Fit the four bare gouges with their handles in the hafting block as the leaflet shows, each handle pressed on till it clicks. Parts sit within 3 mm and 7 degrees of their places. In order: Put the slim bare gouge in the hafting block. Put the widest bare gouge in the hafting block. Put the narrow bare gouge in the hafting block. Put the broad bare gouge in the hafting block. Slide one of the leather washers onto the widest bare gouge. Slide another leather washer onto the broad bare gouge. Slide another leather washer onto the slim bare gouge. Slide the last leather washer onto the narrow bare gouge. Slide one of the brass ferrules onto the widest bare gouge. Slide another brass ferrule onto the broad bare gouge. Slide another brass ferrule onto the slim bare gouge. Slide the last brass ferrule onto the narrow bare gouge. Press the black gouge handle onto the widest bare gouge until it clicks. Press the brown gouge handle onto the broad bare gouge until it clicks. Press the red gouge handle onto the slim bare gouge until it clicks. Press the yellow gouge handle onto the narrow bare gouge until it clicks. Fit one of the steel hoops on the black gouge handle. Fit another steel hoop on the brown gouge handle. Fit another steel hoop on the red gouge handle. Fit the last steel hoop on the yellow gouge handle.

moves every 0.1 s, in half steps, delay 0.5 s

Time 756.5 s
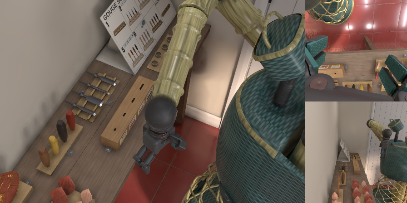C555 R513802416499600500429500430112e555730528

hold
R500496500
R500488500e500488500
R500476500e500474500
R501466498e500464500
R501458498e500460500
R500448500e502456501
R500448500e502456501
R502456501e500458500
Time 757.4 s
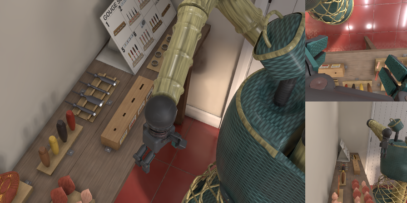C555 R513800417499600500429500430112e555730529

R500460500e500458500
R500460500e500458500
R500458500e500458500
R500458500e500458500
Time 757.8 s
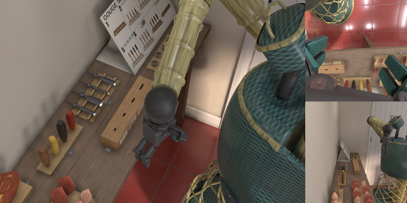C555 R513790416499600500429500430112e556721528

R500458500e500458500
R500458500e500458500
R500460500e500460500
R500462500e500462500
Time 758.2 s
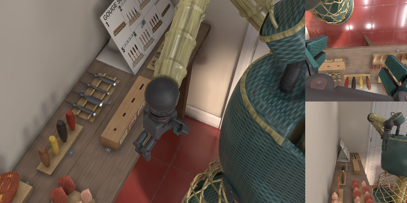C555 R513781416499600500429500430112e556711529

R500462500e500462500
R500462500e500462500
R502462501e500462500
R502462501e500462500
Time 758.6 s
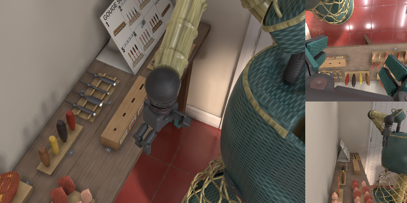C555 R513772416499600500429500430112e556702529

R500468500e498462499
R501480498e496470499
R501492498e498486499
hold
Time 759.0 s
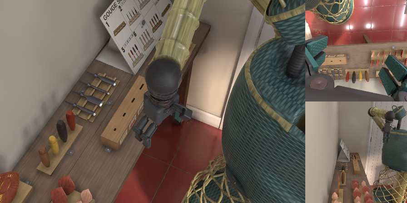C555 R513763417499600500429500430112e556694529

hold
hold
hold
hold
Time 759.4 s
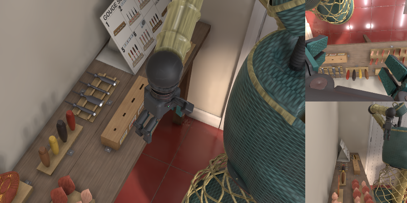C555 R514758416499600500429500430112e555686528

B500500495
B500500486
B500500475
B500500465
R499500502 B500500457
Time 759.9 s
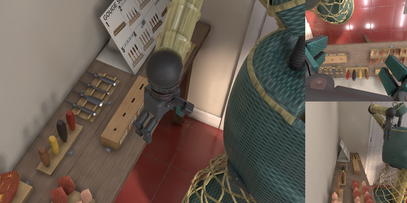C555 R513758416499600500429500430112e555686528

R499500502 B500500449
B500500441
R501498502 B500500434
B500500429
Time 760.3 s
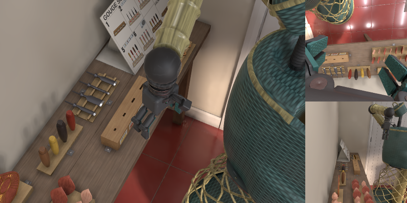C555 R512758421499600500426500433112e559686531

B500500426
B500500423
B500500421
B500500421
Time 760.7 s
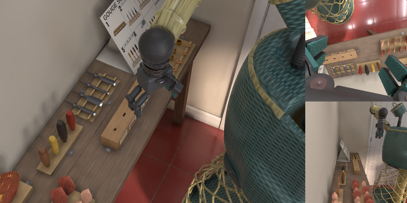C555 R509758438500600500416500445112e572686539

B500500422
B500500424
B500500429
B500500435
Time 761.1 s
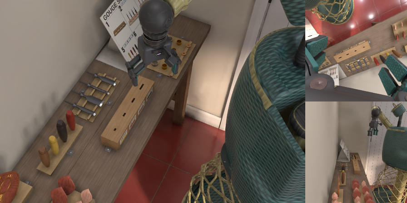C555 R509758463500600500406500465112e593686548

B500500440
B500500447
B500500456
R499500498 B500500465
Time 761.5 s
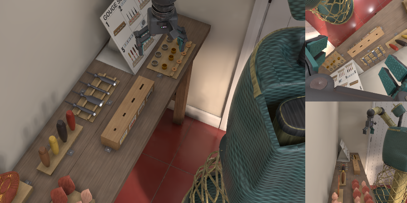C555 R516758489500600500401500489112e618686552

B500500475
B500500485
R498500499 B499500494
B494500499
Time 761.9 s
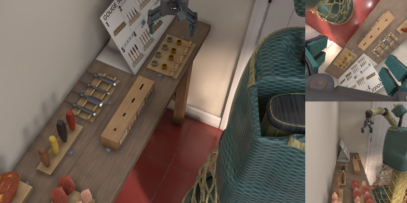C555 R525757507500600500400500507112e636686550

B484500501
B473500501
B462500500
B453500500
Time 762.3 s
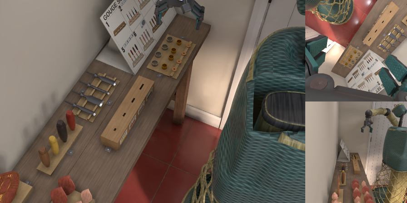C555 R530757515500600500401500515112e644686548

B447500500
B441500500
B436500500
B434500500
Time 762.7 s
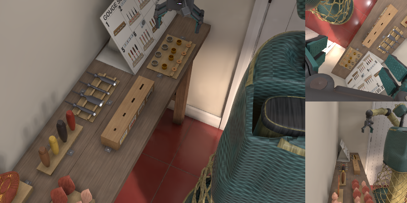C555 R529758509500600500401500515112e644686541

B434500500
B437500501
B440500501
B446500500
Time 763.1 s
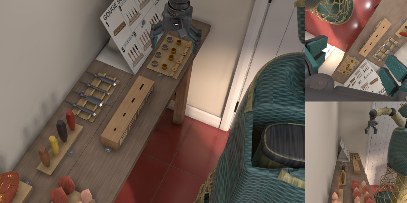C555 R525758486500600500401500515112e640686519

B454500500
B462500500
B473500500
B484500500
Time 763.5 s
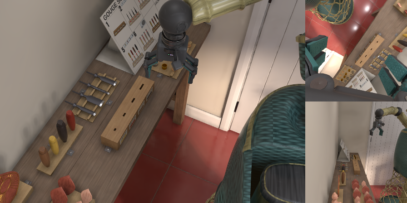C555 R521757457500600501401500515112e636686491

B494500501
B499500507
B500500516
R499500498 B501500527
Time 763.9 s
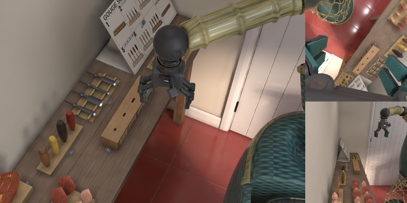C555 R518757436500600501401500515112e633686470

R497500495 B501500537
B500500546
B500500554
B501500562
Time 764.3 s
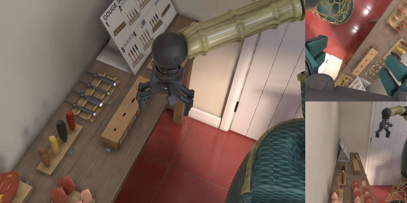C555 R517758432500600500401500515112e632686466

R499500498 B501500568
B500500572
B500500576
B500500579
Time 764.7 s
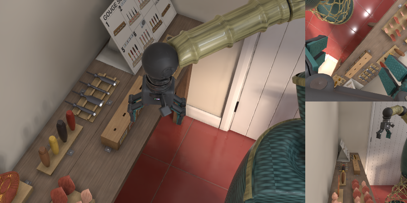C555 R510758422500600500400500504112e621686468

B500500579
B500500578
B500500575
B500500571
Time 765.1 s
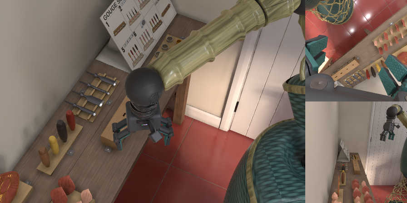C555 R501758401500600500401500484112e600686469

B500500567
B500500561
B500500553
B500500545
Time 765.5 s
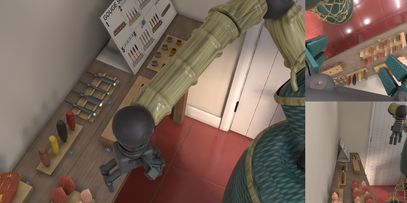C555 R497758378500600500407500463112e576686464

B500500536
B500500526
R501500502 B500500516
R501500504
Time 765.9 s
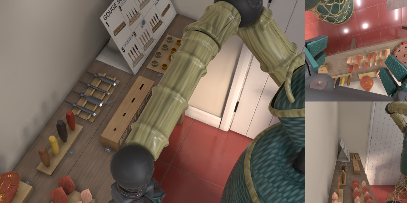C555 R497758351500600500418500442112e557686455

hold
hold
hold
hold
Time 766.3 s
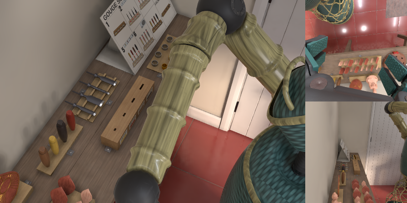C555 R500758339499600500425500433112e547686449

R499500502
R497498505
R493496513499498502500
R487492519497496503500
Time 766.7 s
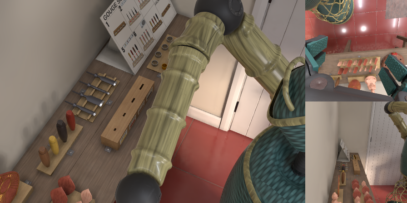C555 R500758338499600500426500433112e546686449

R482490530497496503500
R477488541497496505500
R473488547496494507500e501522552
R469488554496492507500
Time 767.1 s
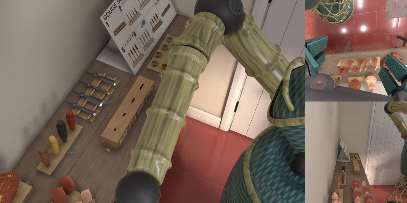C555 R500758339499600500426500433112e546686449

R464490565496492507500
R461492577496492507500e510532573
R461494585495492509500e510542579
R456498594495492509500e513546582
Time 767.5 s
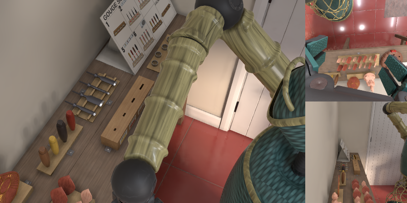C555 R496756345497600498428496430112e547687456

R456502602497492510500e519548586
R459508607497492512500e521554586
R459516613499492512500e526560590
R461524624499492510500e530566589
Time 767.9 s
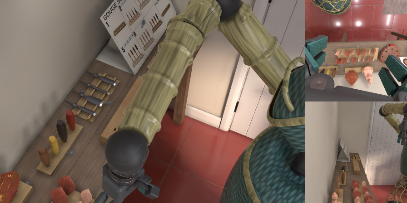C555 R489753359491599494433490426112e548694470

R464534629502494509500e535570588
R469542631504494509500e538576584
R475550634504494509500e544578582
R481556636504494507500e549582579
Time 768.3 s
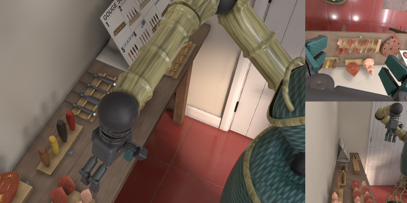C555 R480754379485598491438483423112e552705490

R486564637507496506500e551584574
R493572635507496506500e556586569
R500578631507496504500e560586563
R510582627510496503500e562582556
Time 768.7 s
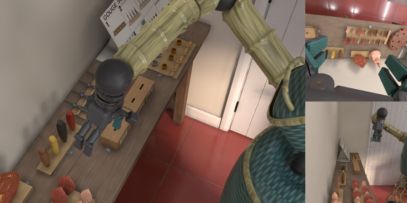C555 R472761410478597489445478419112e560722509

R518584621510498501500e562578547
R524586614511498499500e567578545
R528586607511496499500e566574538
R531586599509496498500e566566532
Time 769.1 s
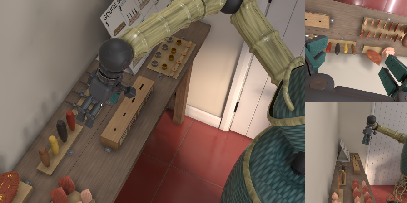C555 R469775441473596491450478416112e572741526

R536584590509498496500e560562524
R538580583509498496500e558560522
R539572572509498496500
R539564564510498494500e552542514
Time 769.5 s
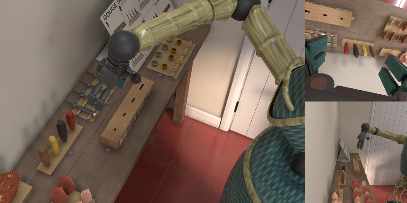C555 R473794468473596496452484414112e586759537

R538562553508498494500e545550510
R533554548505498495500e540540506
R531544539505498495500e534528505
R527534530505498497500e528520503
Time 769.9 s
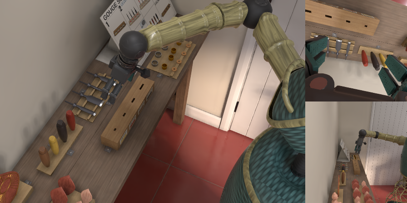C555 R481813489475597502454490412112e600774543

R519526522505498497500e524512504
R512518516e514508502
R507510506
hold
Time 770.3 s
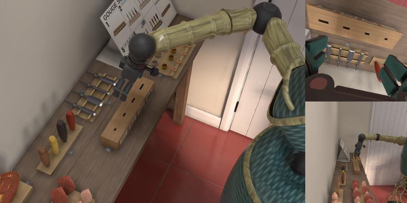C555 R488825501479597506456496410112e611783546

hold
hold
R473500501500500500460
R444500502500500500460
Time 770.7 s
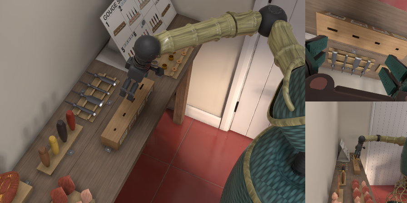C555 R494833507481598509457500410112e616787546

R420510497501500498460
R409522499500500500460e417514478
R403532499502502501460e414524473
R404538497502502501473
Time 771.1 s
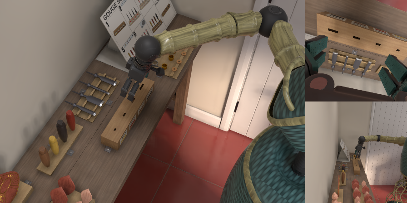C555 R494833508481598509457500410112e617787546

R403542493
R403542493
R406542494e423520461
R412540497e424526457
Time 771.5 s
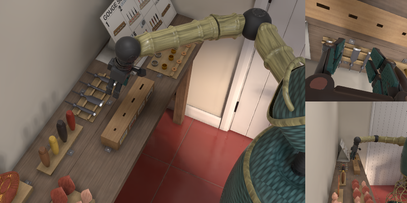C555 R476837508482598508457500410045e602787543

R426534497e439518463
R447526496
R473512499
R492502500
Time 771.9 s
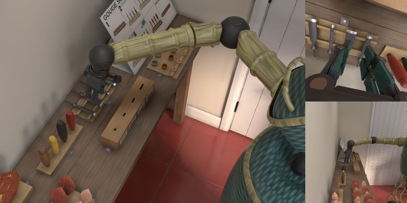C555 R455846507483598509457500410030e583791536

hold
hold
R484506506
R468516512
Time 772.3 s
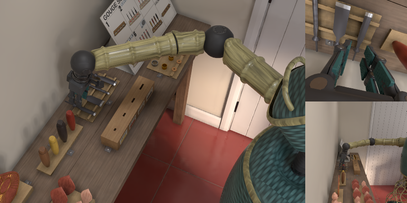C555 R441853507483598509456501410030e569795528

R459526516
R455532521
R467534516501502502500
R481536509e489522487
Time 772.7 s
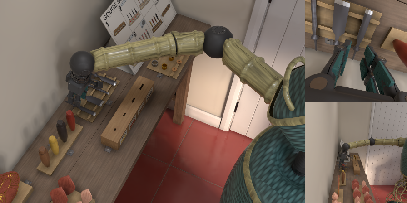C555 R440853507482598509457501410030e568795527

R491532502e496526491
R496528499e498520493
R499516498e501506498
hold
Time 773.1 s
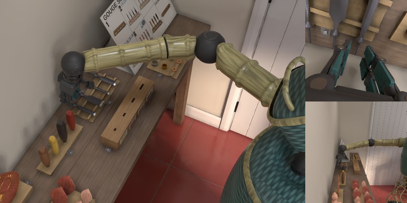C555 R432858510482598509457500410030e561796522

hold
R500498500500498500469
hold
R500500500500500500500
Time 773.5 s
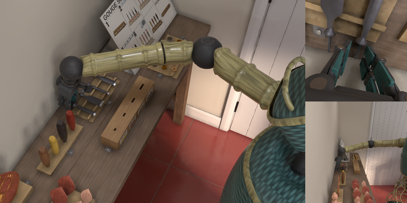C555 R429866511481598510456500410030e559801520

hold
hold
hold
hold
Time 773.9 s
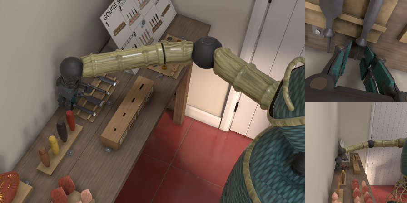C555 R429866511481598510456501410029e559801520

hold
R502478499501500502500
R507454498502500507500
R520436495508500517500
R530432487512500526500e564484546
R537434485512500532500
R537440485514500533500
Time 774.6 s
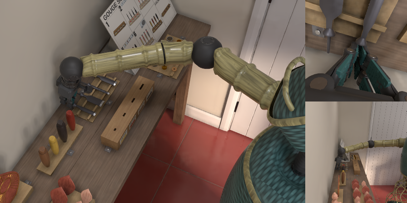C555 R429866511481598510456501410005e559801520

R537442485516500533500
R538442483514498533500e569496535
R538442483514498533500e566504530
R539442487514500535500e564510525
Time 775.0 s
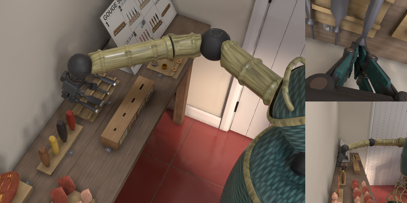C555 R432856510472595515456501410005e568796527

R539442487515500535500e562510523
R539444486516500533500e556514517
R540448482516500533500e552518514
R540452482515500535500e549528509
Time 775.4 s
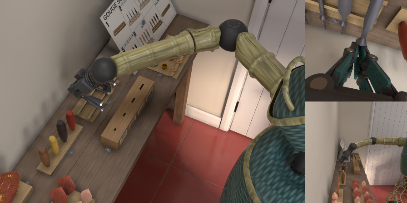C555 R441840506447580526456500410005e584794536

R544460483515500535500e554536508
R548464484516500533500e554540506
R555474481516500533500e557546503
R557482480515500535500e560552499
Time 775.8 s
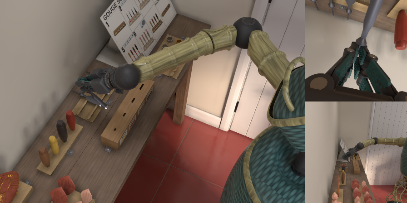C555 R450828503428560534457500410005e597796540

R559490481515500535500e560562493
R563498480515502535500
R565504480517502536500
R563508482517500536500
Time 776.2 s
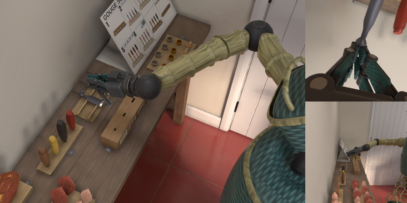C555 R460818499416536540457500410005e609803542

R555518488515500531500e557560480
R544526491512502524500e547560477
R526532495508502517500
R511534499504500509500
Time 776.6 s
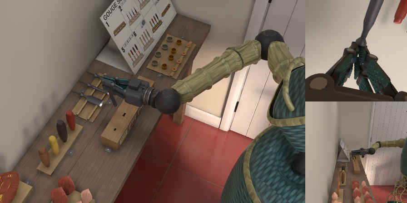C555 R473815494410509542458499409005e622814541

R504532501
R504528501
R502514501
R498504499
